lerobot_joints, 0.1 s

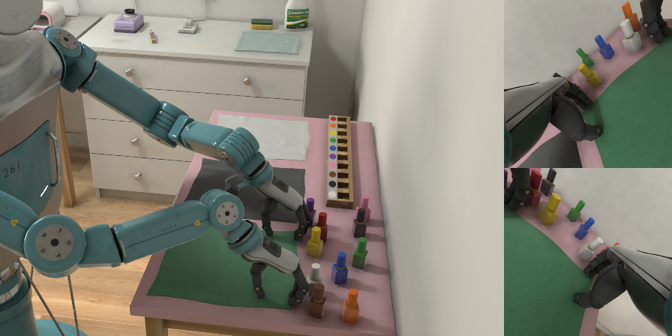R joints 73 1 -55 55 24 -65 37, 697 -23 775, 2 -1 -100, 99 15 2, 44, tips 15 17 124, 21 76 125, 4 76 125. L joints 60 21 -45 82 18 -78 46, 664 174 775, 2 0 -100, -99 -15 -2, 45, tips 15 -16 124, 21 -76 125, 4 -76 125. Torso joints 199. Base. Camera 866 -871 1560, -22 83 -51, 96 27 3
{"right_j1.pos": 73.0, "right_j2.pos": 1.1, "right_j3.pos": -55.3, "right_j4.pos": 54.8, "right_j5.pos": 24.1, "right_j6.pos": -64.8, "right_j7.pos": 36.5, "right_grip.pos": 46, "right_thumb_x.pos": 14.8, "right_thumb_y.pos": 17.0, "right_thumb_z.pos": 124.0, "right_index_x.pos": 21.0, "right_index_y.pos": 76.1, "right_index_z.pos": 125.2, "right_middle_x.pos": 4.2, "right_middle_y.pos": 75.9, "right_middle_z.pos": 125.4, "left_j1.pos": 60.5, "left_j2.pos": 20.6, "left_j3.pos": -44.5, "left_j4.pos": 81.6, "left_j5.pos": 18.2, "left_j6.pos": -78.3, "left_j7.pos": 46.0, "left_grip.pos": 47, "left_thumb_x.pos": 14.9, "left_thumb_y.pos": -16.2, "left_thumb_z.pos": 123.9, "left_index_x.pos": 21.0, "left_index_y.pos": -76.0, "left_index_z.pos": 125.5, "left_middle_x.pos": 4.2, "left_middle_y.pos": -76.5, "left_middle_z.pos": 125.0, "t1.pos": 199.1, "forward.pos": 0.0, "left.pos": 0.0, "turn_left.pos": 0.0}

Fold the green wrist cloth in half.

{"right_j1.pos": 73.0, "right_j2.pos": 1.0, "right_j3.pos": -55.3, "right_j4.pos": 54.4, "right_j5.pos": 24.1, "right_j6.pos": -64.5, "right_j7.pos": 36.5, "right_grip.pos": 36, "right_thumb_x.pos": 14.8, "right_thumb_y.pos": 21.9, "right_thumb_z.pos": 124.0, "right_index_x.pos": 21.0, "right_index_y.pos": 71.1, "right_index_z.pos": 125.2, "right_middle_x.pos": 4.2, "right_middle_y.pos": 70.7, "right_middle_z.pos": 125.5, "left_j1.pos": 60.3, "left_j2.pos": 20.5, "left_j3.pos": -44.7, "left_j4.pos": 81.3, "left_j5.pos": 18.0, "left_j6.pos": -77.9, "left_j7.pos": 46.1, "left_grip.pos": 28, "left_thumb_x.pos": 14.9, "left_thumb_y.pos": -21.2, "left_thumb_z.pos": 123.8, "left_index_x.pos": 21.0, "left_index_y.pos": -70.9, "left_index_z.pos": 125.5, "left_middle_x.pos": 4.2, "left_middle_y.pos": -71.5, "left_middle_z.pos": 125.0, "t1.pos": 198.8, "forward.pos": 0.0, "left.pos": 0.0, "turn_left.pos": 0.0}
